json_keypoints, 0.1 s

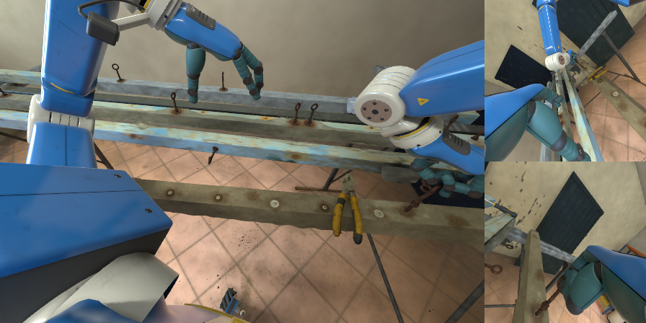R 478 -193 1217, 4 -34 -94, -17 -93 33, 0, tips 21 44 80, 17 51 125, 6 44 74. L 396 226 1343, 20 1 -98, -50 86 -9, 96, tips 15 13 123, 21 -106 124, 4 -107 125. Camera 120 40 1509, 61 33 -72, 48 -88 0
{"right": {"points": [473.3, -153.0, 1330.2, 479.7, -184.2, 1214.1, 476.3, -202.8, 1220.6], "thumb": [20.7, 44.3, 80.2], "index": [16.6, 51.1, 125.5], "middle": [6.3, 43.6, 74.3]}, "left": {"points": [372.6, 224.7, 1460.6, 367.6, 276.5, 1337.9, 425.1, 176.3, 1348.0], "thumb": [15.0, 12.6, 122.7], "index": [21.2, -105.6, 124.3], "middle": [4.0, -106.6, 125.0]}}

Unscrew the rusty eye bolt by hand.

{"right": {"points": [484.8, -135.6, 1329.7, 491.0, -166.7, 1213.5, 487.6, -185.6, 1220.2], "thumb": [20.6, 44.4, 80.3], "index": [15.5, 55.1, 126.0], "middle": [6.2, 43.4, 74.2]}, "left": {"points": [376.7, 225.4, 1459.3, 371.4, 276.9, 1336.5, 428.9, 176.7, 1346.7], "thumb": [15.1, 12.2, 122.4], "index": [21.3, -105.5, 123.6], "middle": [4.1, -106.7, 125.0]}}
